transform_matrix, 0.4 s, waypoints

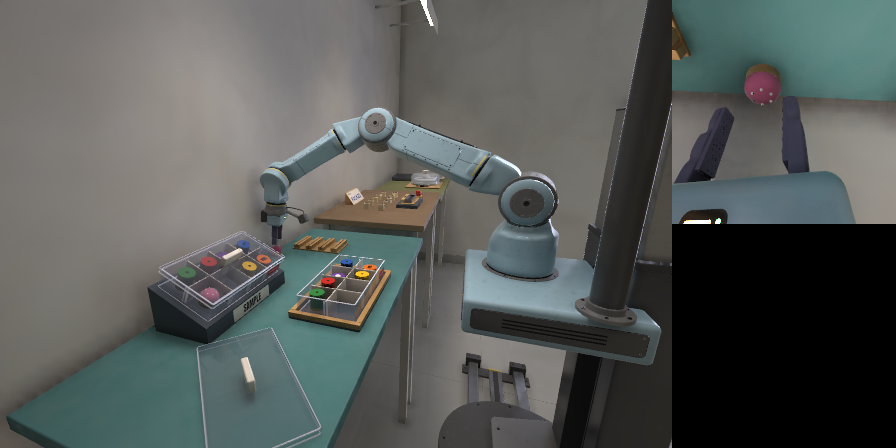R 741 34 58, 11 3 -99, -30 95 0, 49. Camera 192 870 375, 36 -89 -27, -93 -37 -3
matrix: -0.946 -0.305 0.106 0.741 -0.303 0.952 0.034 0.034 -0.111 0.000 -0.994 0.058; gripper: 0.049

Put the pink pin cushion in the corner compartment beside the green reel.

matrix: -0.944 -0.312 0.106 0.746 -0.310 0.950 0.035 0.032 -0.112 0.000 -0.994 0.023
